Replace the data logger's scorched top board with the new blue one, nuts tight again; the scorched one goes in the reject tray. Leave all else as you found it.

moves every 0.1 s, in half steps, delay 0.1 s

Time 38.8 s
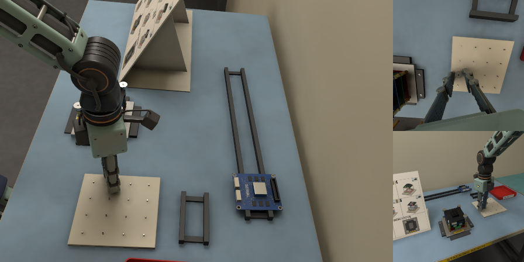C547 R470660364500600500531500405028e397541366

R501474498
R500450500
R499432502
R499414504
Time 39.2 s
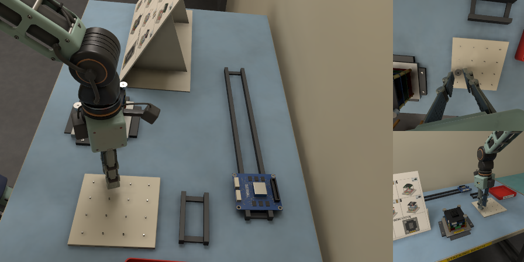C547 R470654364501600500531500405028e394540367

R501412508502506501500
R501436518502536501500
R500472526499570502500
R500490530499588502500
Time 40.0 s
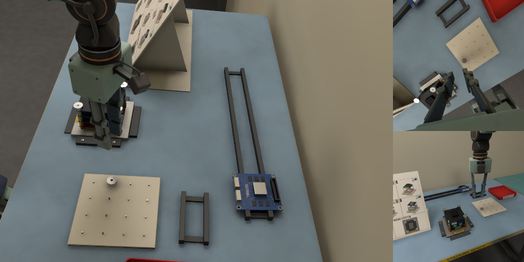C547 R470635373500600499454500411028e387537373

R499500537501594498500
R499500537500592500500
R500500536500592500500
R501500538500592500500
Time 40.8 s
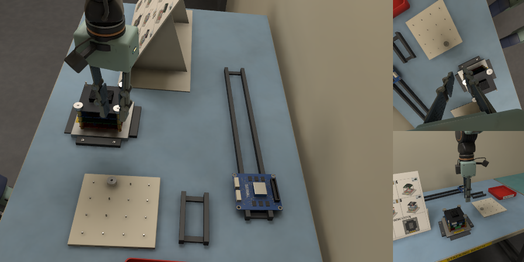C547 R470635390500600500405500532028e387537379

R500502536500592500500
R500502533501586498500
R500502530501576498500
R498506519500552500500e502502517
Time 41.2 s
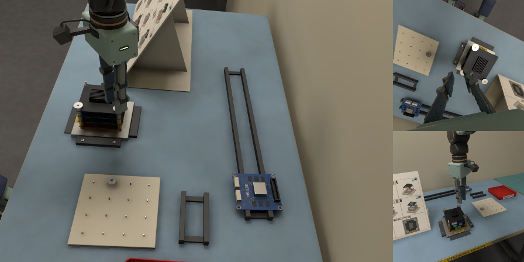C547 R470636398500600500446500584028e388537382

R500510510500524500500e502502527
R501508506500510500500e498502522
R499504502
hold
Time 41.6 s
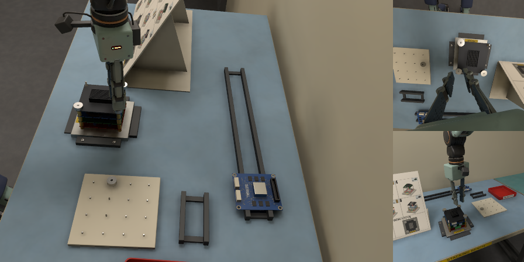C547 R470637401500600500470500595028e388537386

hold
hold
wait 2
R502512501500494500500
R500522503500490500500
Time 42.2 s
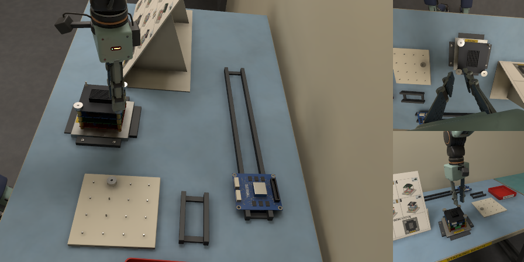C547 R469637401500600500470500595028e388537386

R500528503
R500524500
R500514500
hold
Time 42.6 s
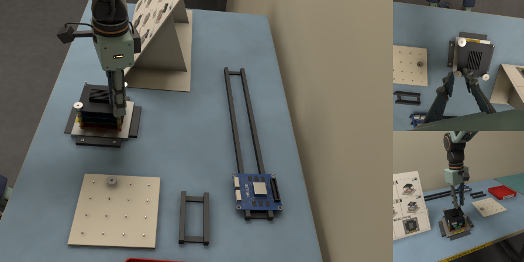C547 R470643401500600500466500594028e390538387

R500500500
R500500500500500500481
hold
hold
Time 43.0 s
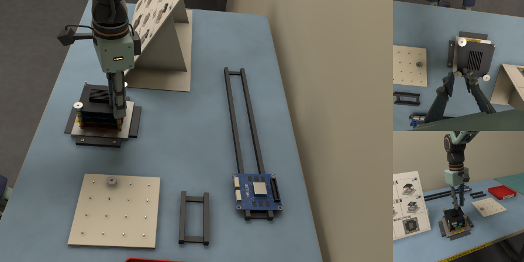C547 R470643401500600500466500594024e390538387

hold
hold
hold
hold
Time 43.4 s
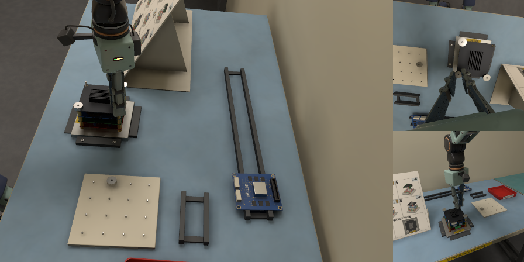C547 R470643401500600500466500594017e390538387

hold
R500500500502472501500
R500500500502440501500
R500500500500418500500
R500500500500404500500
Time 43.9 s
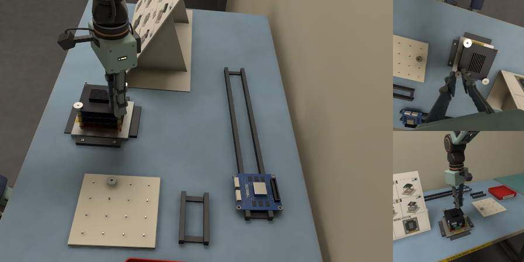C547 R470643401500600500447500585017e391538386

R500500500500400500500
R500500500500398500500
R500500500500398500500
R500500500500396500500
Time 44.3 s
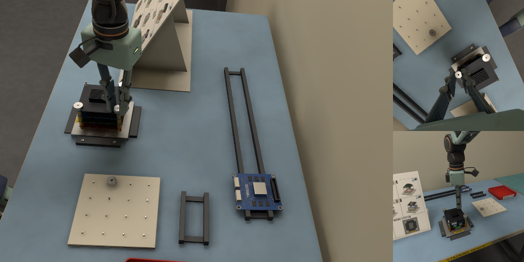C547 R470643401500600500403500526017e391538385

R500500500500398500500
R500500500500398500500
R500500500500398500500
R500500500500398500500
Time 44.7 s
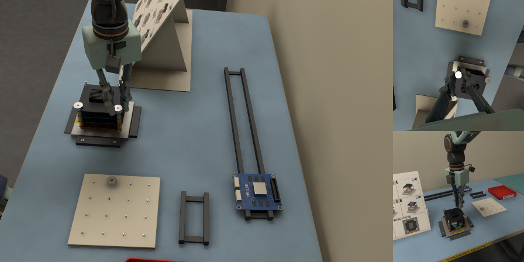C547 R470643401500600500413500450017e391538383

R500500500500396500500
R500500500500398500500
R500500500499398502500
R500500500499398502500
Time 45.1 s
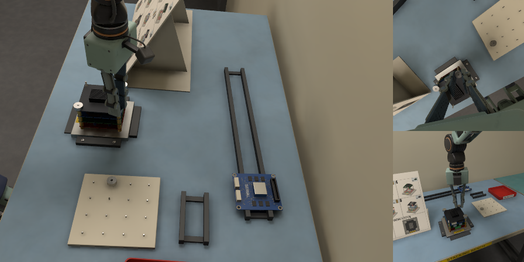C547 R470643401500600500474500403017e391538381

R500500500500398500500
R500500500500398500500
R500500500500400500500
R500500500500398500500
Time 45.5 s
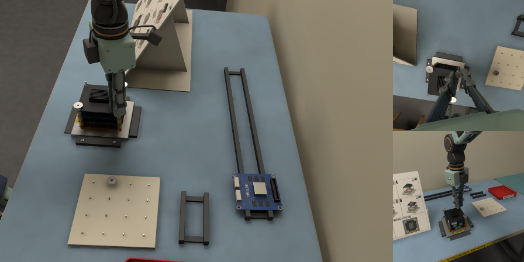C547 R470643401500600500550500413017e392538379

R500500500500396500500
R500500500500398500500
R500500500500398500500
R500500500500398500500
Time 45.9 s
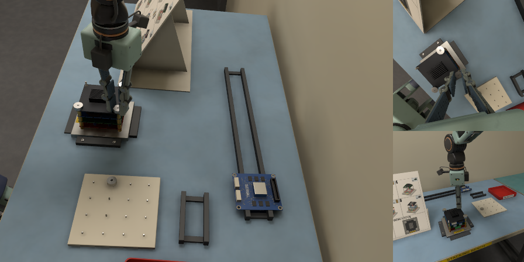C547 R470643401500600500596500473017e392538377

R499500502500400500500
R499500502500398500500
R499500502500398500500
R500500500500398500500
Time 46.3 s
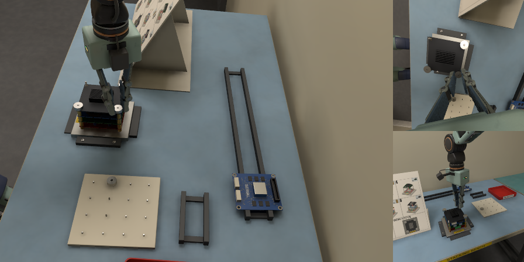C547 R470643401500600500587500549017e393539375

R500500500500396500500
R499500502500400500500
R499498502500414500500
R499498502500430500500
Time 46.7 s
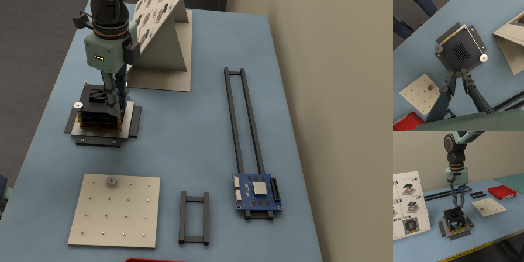C547 R470643401500600500529500596017e394539373

R500498500500462500500
hold
hold
R499498502500500500500
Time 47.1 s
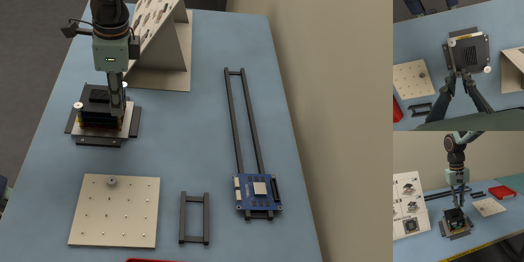C547 R470643401500600500496500600017e394539371

hold
R500498500500516500511
R500500500500544500500
R500500500500572500500
R500500500500594500500
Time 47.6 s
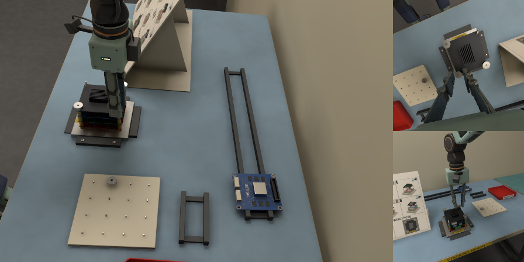C547 R470643401500600500518500598028e394539372

R500500500500606500500
R500500500500608500500
R500500500500608500500
R500500500500608500500
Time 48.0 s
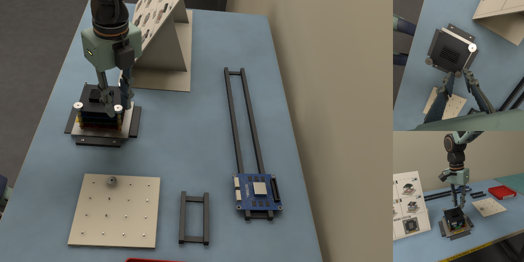C547 R470643401500600500584500555028e393539375

R500500500500606500500
R500500500500608500500
R500500500500610500500
R500500500500610500500
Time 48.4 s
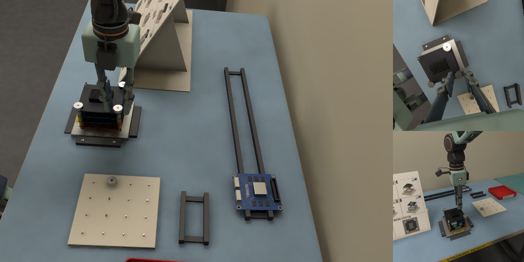C547 R470643401500600500597500476028e392538377

R500500500500610500500
R500500500500606500500
R500500500500606500500
R500500500500608500500
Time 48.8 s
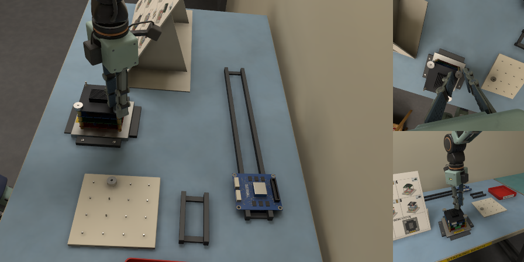C547 R470643401500600500548500412028e392538380

R500500500500610500500
R500500500500608500500
R498500499500608500500
R498500499500610500500
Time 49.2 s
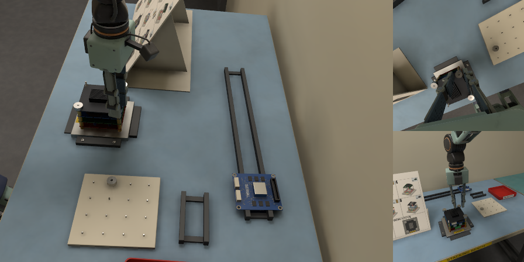C547 R470643401500600500468500405028e391538382

R500500500500610500500
R502500501500608500500
R500500500500608500500
R500500500500608500500
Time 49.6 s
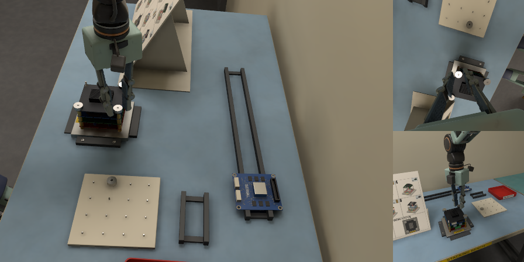C547 R470643401500600500409500460028e391538384

R500500500501610498500
R500500500500608500500
R498500499500608500500
R500500500498610499500
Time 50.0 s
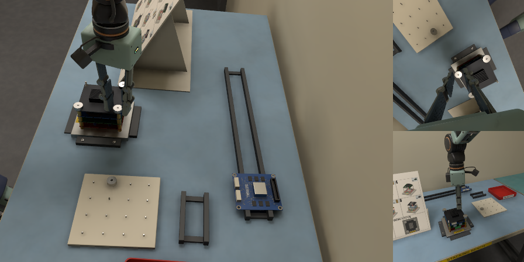C547 R470643401500600500409500541028e391538386

R500500500498598499500
R500500500500582500500
R500500500500542500484
R500500500500482500500
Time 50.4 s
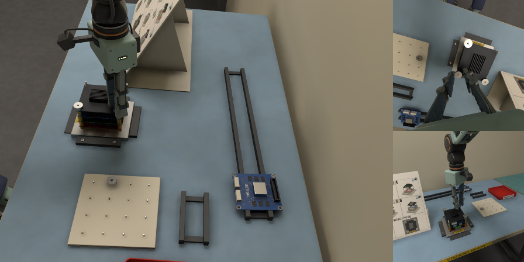C547 R469643401500600500454500589028e390538388

R500500500500434500500
R500500500500406500500
R500500500500394500500
R500500500500394500500
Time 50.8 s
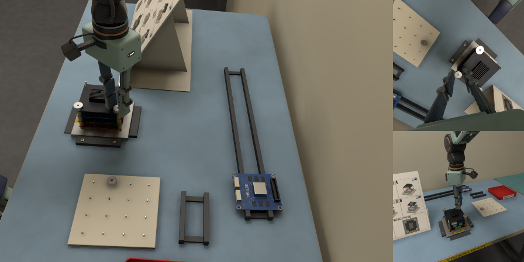C547 R469643401500600500415500553023e390538387

R500500500500392500500
R500500500500390500500
R500500500500392500493
R500500500500390500500
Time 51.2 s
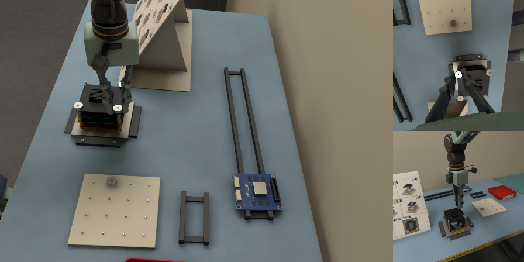C547 R470643401501600500404501473018e390538385

R500500500499392502504e507500485
R500500500499390502500
R500498500500390500500
R500500500500392500500
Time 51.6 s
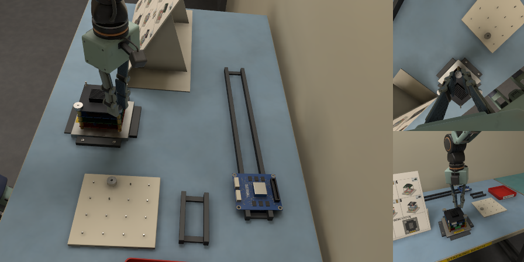C547 R470643401500600500455500411018e391538382

R500498500500392500500
R500498500500392500500
R500498500499392502500
R500498500499392502500
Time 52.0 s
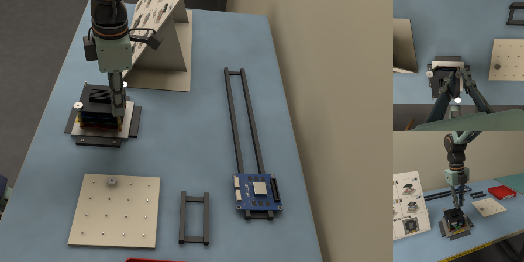C547 R470643401500600500535500406018e391538380

R500498500500392500500
R500500500500392500500
R500498500500392500500
R500498500500392500500
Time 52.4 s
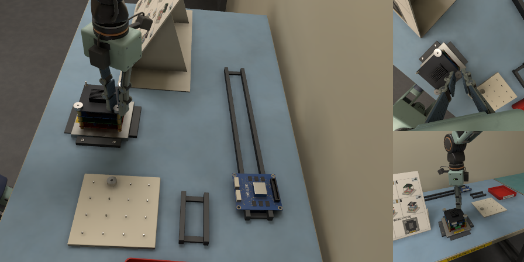C547 R470643401500600500593500463018e392538378

R500498500500392500500
R500498500500392500500
R500498500500392500500
R500498500500390500500
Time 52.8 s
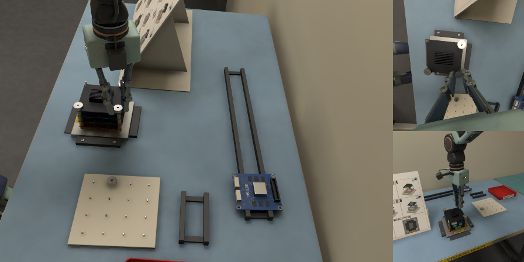C547 R470643401500600500590500543018e393538376

R500498500500392500500
R500498500500392500500
R500498500500398500500
R500498500500416500500
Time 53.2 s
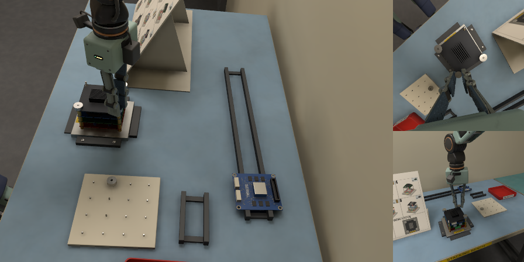C547 R470643401500600500531500595018e393539373

R500498500500442500500
R500498500500474500500
hold
hold
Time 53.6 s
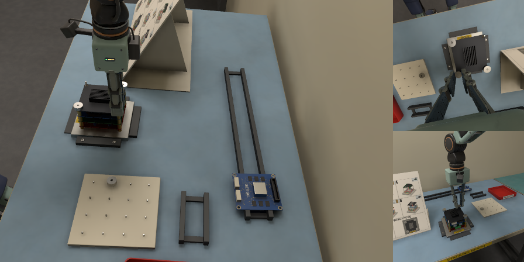C547 R470643401500600500495500600018e394539371

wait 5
R500496500500530500510
R500496500500562500500
R499498502499586502500
R499502502499602502500
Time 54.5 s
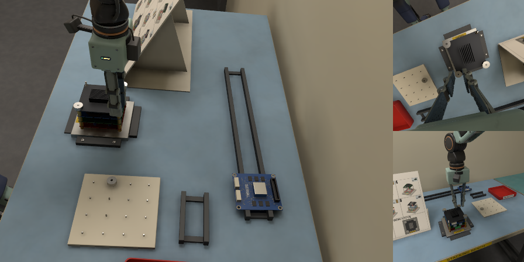C547 R470642401500600501518499598029e393539372

R500502500500606500500
R500500500500608500500
R500500500500608500500
R500500500500608500500
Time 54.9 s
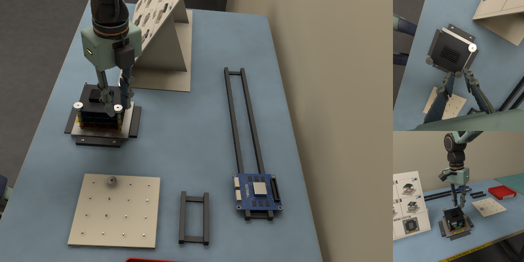C547 R470643401500600500583500555028e393539375

R500500500500608500500
R500500500500608500500
R500500500500608500500
R500500500500608500500
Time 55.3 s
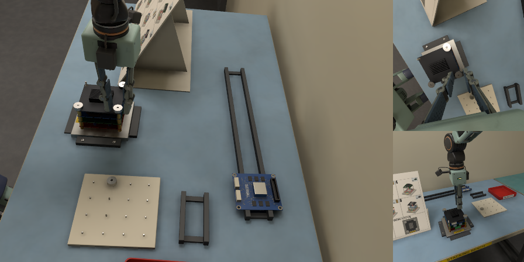C547 R470643401500600500597500476028e392538378

R500500500500608500500
R500500500500608500500
R500500500500606500500
R500500500500610500500
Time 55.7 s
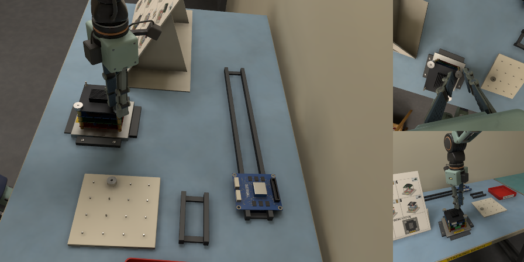C547 R470643401500600500548500412028e392538380

R499500502500608500500
R499500502500608500500
R500500500500608500500
R501500498500610500500
